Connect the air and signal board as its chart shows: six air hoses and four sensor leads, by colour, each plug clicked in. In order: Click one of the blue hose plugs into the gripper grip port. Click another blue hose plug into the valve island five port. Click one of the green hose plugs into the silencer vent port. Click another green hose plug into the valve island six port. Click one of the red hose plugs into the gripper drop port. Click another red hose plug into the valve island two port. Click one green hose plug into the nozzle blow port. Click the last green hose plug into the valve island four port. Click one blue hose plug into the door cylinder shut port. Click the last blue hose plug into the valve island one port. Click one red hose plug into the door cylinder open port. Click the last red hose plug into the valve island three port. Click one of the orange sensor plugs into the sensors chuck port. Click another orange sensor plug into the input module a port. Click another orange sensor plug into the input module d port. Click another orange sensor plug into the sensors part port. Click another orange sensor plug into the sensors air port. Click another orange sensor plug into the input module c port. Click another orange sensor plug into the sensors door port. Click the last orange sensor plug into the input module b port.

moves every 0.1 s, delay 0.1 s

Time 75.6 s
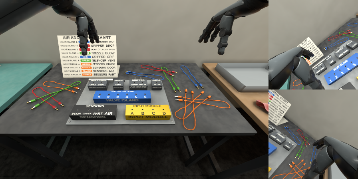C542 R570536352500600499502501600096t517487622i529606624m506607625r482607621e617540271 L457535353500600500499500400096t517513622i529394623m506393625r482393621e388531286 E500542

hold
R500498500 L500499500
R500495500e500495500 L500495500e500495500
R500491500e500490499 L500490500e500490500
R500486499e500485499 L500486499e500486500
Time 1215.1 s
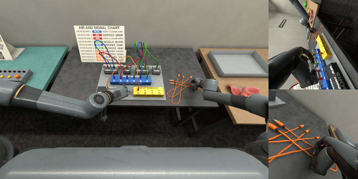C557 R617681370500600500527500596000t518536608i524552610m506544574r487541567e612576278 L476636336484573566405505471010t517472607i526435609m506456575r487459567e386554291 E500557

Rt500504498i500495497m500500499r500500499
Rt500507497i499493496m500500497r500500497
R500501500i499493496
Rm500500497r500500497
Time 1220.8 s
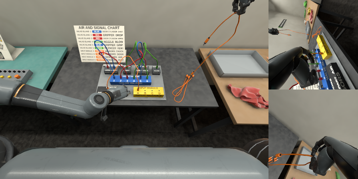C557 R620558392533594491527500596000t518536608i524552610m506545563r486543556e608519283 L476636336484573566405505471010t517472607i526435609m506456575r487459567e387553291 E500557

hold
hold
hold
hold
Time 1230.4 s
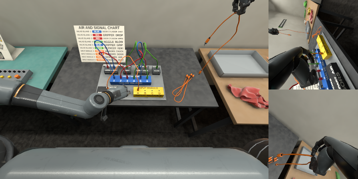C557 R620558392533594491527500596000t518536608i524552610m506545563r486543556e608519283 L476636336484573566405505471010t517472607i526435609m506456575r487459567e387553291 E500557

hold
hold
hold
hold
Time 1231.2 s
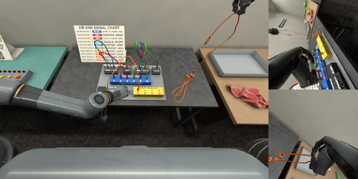C557 R620558392533594491527500596000t518536608i524552610m506545563r486543556e608519283 L476636336484573566405505471010t517472607i526435609m506456575r487459567e387553291 E500557

hold
hold
hold
hold
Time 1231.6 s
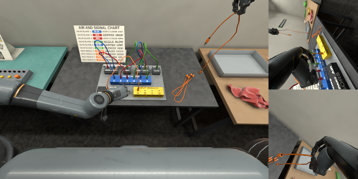C557 R620558392533594491527500596000t518536608i524552610m506545563r486543556e608519283 L476636336484573566405505471010t517472607i526435609m506456575r487459567e387553291 E500557

hold
hold
hold
hold
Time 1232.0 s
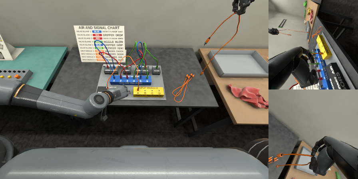C557 R620558392533594491527500596000t518536608i524552610m506545563r486543556e608519283 L476636336484573566405505471010t517472607i526435609m506456575r487459567e387553291 E500557

hold
hold
hold
hold
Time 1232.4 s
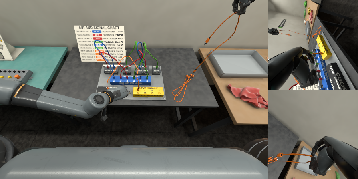C557 R620558392533594491527500596000t518536608i524552610m506545563r486543556e608519283 L476636336484573566405505471010t517472607i526435609m506456575r487459567e387553291 E500557

hold
hold
hold
hold
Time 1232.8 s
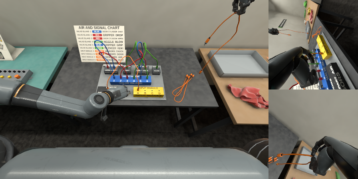C557 R620558392533594491527500596000t518536608i524552610m506545563r486543556e608519283 L476636336484573566405505471010t517472607i526435609m506456575r487459567e387553291 E500557

hold
hold
hold
hold
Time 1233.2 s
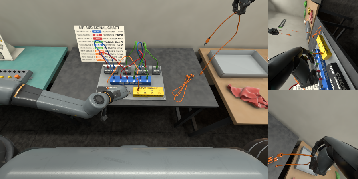C557 R620558392533594491527500596000t518536608i524552610m506545563r486543556e608519283 L476636336484573566405505471010t517472607i526435609m506456575r487459567e387553291 E500557

hold
hold
hold
hold
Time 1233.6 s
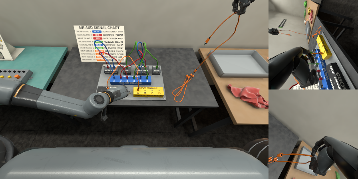C557 R620558392533594491527500596000t518536608i524552610m506545563r486543556e608519283 L476636336484573566405505471010t517472607i526435609m506456575r487459567e387553291 E500557

hold
hold
hold
hold
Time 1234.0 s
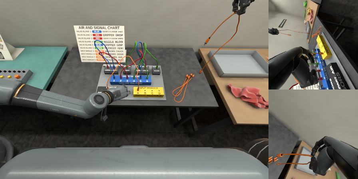C557 R620558392533594491527500596000t518536608i524552610m506545563r486543556e608519283 L476636336484573566405505471010t517472607i526435609m506456575r487459567e387553291 E500557

hold
hold
hold
hold
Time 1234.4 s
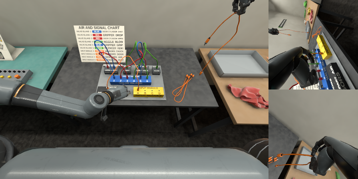C557 R620558392533594491527500596000t518536608i524552610m506545563r486543556e608519283 L476636336484573566405505471010t517472607i526435609m506456575r487459567e387553291 E500557

hold
hold
hold
hold
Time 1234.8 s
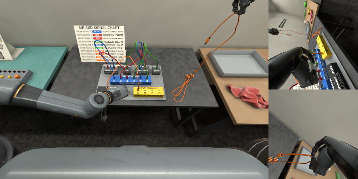C557 R620558392533594491527500596000t518536608i524552610m506545563r486543556e608519283 L476636336484573566405505471010t517472607i526435609m506456575r487459567e387553291 E500557

hold
hold
hold
hold
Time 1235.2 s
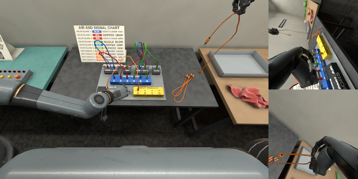C557 R620558392533594491527500596000t518536608i524552610m506545563r486543556e608519283 L476636336484573566405505471010t517472607i526435609m506456575r487459567e387553291 E500557

hold
hold
hold
hold
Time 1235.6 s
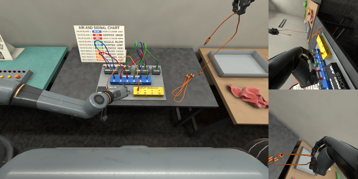C557 R620558392533594491527500596000t518536608i524552610m506545563r486543556e608519283 L476636336484573566405505471010t517472607i526435609m506456575r487459567e387553291 E500557

hold
hold
hold
hold
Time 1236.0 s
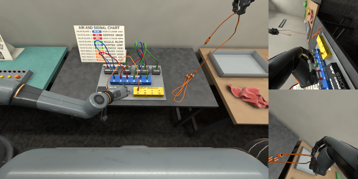C557 R620558392533594491527500596000t518536608i524552610m506545563r486543556e608519283 L476636336484573566405505471010t517472607i526435609m506456575r487459567e387553291 E500557

hold
hold
hold
hold
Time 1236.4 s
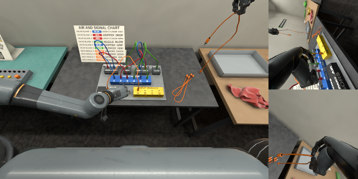C557 R620558392533594491527500596000t518536608i524552610m506545563r486543556e608519283 L476636336484573566405505471010t517472607i526435609m506456575r487459567e387553291 E500557

hold
hold
hold
hold
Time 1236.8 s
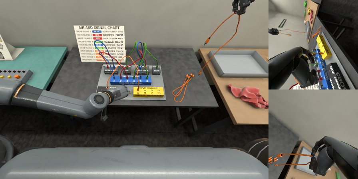C557 R620558392533594491527500596000t518536608i524552610m506545563r486543556e608519283 L476636336484573566405505471010t517472607i526435609m506456575r487459567e387553291 E500557

hold
hold
hold
hold
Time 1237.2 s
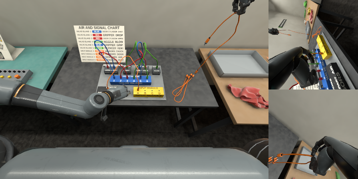C557 R620558392533594491527500596000t518536608i524552610m506545563r486543556e608519283 L476636336484573566405505471010t517472607i526435609m506456575r487459567e387553291 E500557

hold
hold
hold
hold
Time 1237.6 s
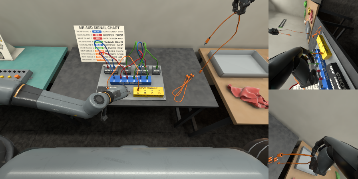C557 R620558392533594491527500596000t518536608i524552610m506545563r486543556e608519283 L476636336484573566405505471010t517472607i526435609m506456575r487459567e387553291 E500557

hold
hold
hold
hold
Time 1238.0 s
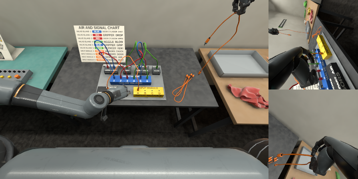C557 R620558392533594491527500596000t518536608i524552610m506545563r486543556e608519283 L476636336484573566405505471010t517472607i526435609m506456575r487459567e387553291 E500557

hold
hold
hold
hold
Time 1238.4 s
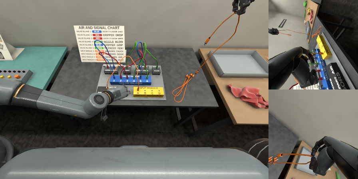C557 R620558392533594491527500596000t518536608i524552610m506545563r486543556e608519283 L476636336484573566405505471010t517472607i526435609m506456575r487459567e387553291 E500557

hold
hold
hold
hold
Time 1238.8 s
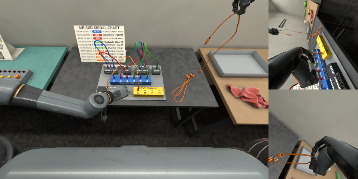C557 R620558392533594491527500596000t518536608i524552610m506545563r486543556e608519283 L476636336484573566405505471010t517472607i526435609m506456575r487459567e387553291 E500557

hold
hold
hold
hold
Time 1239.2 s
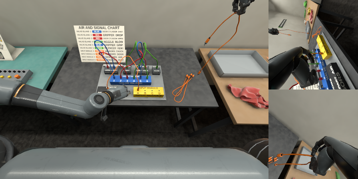C557 R620558392533594491527500596000t518536608i524552610m506545563r486543556e608519283 L476636336484573566405505471010t517472607i526435609m506456575r487459567e387553291 E500557

hold
hold
hold
hold
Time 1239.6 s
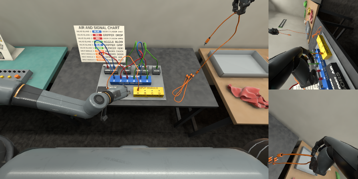C557 R620558392533594491527500596000t518536608i524552610m506545563r486543556e608519283 L476636336484573566405505471010t517472607i526435609m506456575r487459567e387553291 E500557

hold
hold
hold
hold
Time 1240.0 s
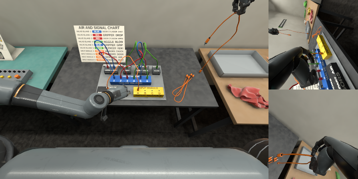C557 R620558392533594491527500596000t518536608i524552610m506545563r486543556e608519283 L476636336484573566405505471010t517472607i526435609m506456575r487459567e387553291 E500557

hold
hold
hold
hold
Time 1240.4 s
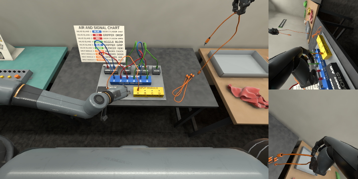C557 R620558392533594491527500596000t518536608i524552610m506545563r486543556e608519283 L476636336484573566405505471010t517472607i526435609m506456575r487459567e387553291 E500557

hold
hold
hold
hold
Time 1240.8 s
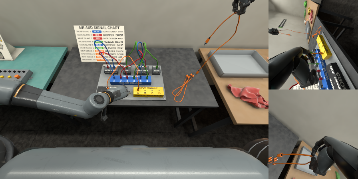C557 R620558392533594491527500596000t518536608i524552610m506545563r486543556e608519283 L476636336484573566405505471010t517472607i526435609m506456575r487459567e387553291 E500557

hold
hold
hold
hold
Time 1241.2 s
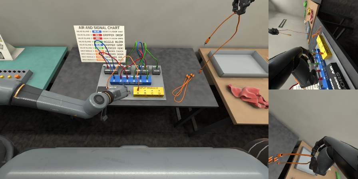C557 R620558392533594491527500596000t518536608i524552610m506545563r486543556e608519283 L476636336484573566405505471010t517472607i526435609m506456575r487459567e387553291 E500557

hold
hold
hold
hold
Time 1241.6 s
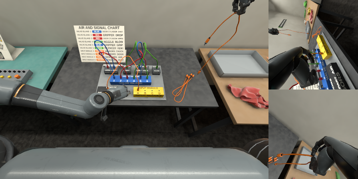C557 R620558392533594491527500596000t518536608i524552610m506545563r486543556e608519283 L476636336484573566405505471010t517472607i526435609m506456575r487459567e387553291 E500557

hold
hold
hold
hold
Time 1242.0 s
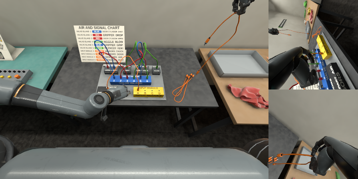C557 R620558392533594491527500596000t518536608i524552610m506545563r486543556e608519283 L476636336484573566405505471010t517472607i526435609m506456575r487459567e387553291 E500557

hold
hold
hold
hold
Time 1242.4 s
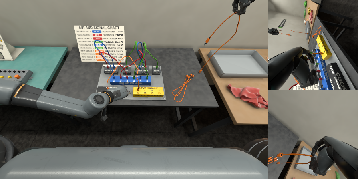C557 R620558392533594491527500596000t518536608i524552610m506545563r486543556e608519283 L476636336484573566405505471010t517472607i526435609m506456575r487459567e387553291 E500557

hold
hold
hold
hold
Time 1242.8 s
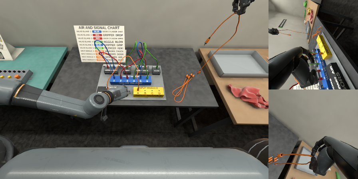C557 R620558392533594491527500596000t518536608i524552610m506545563r486543556e608519283 L476636336484573566405505471010t517472607i526435609m506456575r487459567e387553291 E500557

hold
hold
hold
hold
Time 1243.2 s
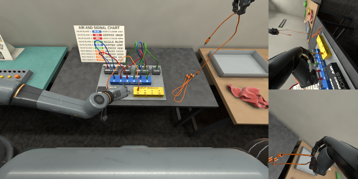C557 R620558392533594491527500596000t518536608i524552610m506545563r486543556e608519283 L476636336484573566405505471010t517472607i526435609m506456575r487459567e387553291 E500557

hold
hold
hold
hold
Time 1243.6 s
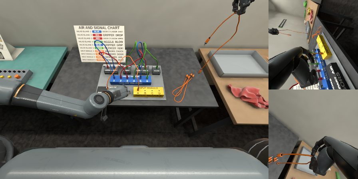C557 R620558392533594491527500596000t518536608i524552610m506545563r486543556e608519283 L476636336484573566405505471010t517472607i526435609m506456575r487459567e387553291 E500557

hold
hold
hold
hold
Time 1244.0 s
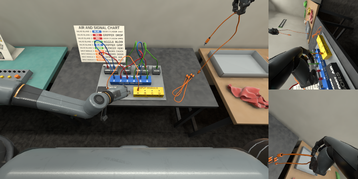C557 R620558392533594491527500596000t518536608i524552610m506545563r486543556e608519283 L476636336484573566405505471010t517472607i526435609m506456575r487459567e387553291 E500557

hold
hold
hold
hold
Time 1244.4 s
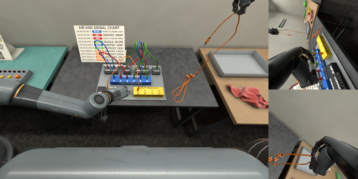C557 R620558392533594491527500596000t518536608i524552610m506545563r486543556e608519283 L476636336484573566405505471010t517472607i526435609m506456575r487459567e387553291 E500557

hold
hold
hold
hold
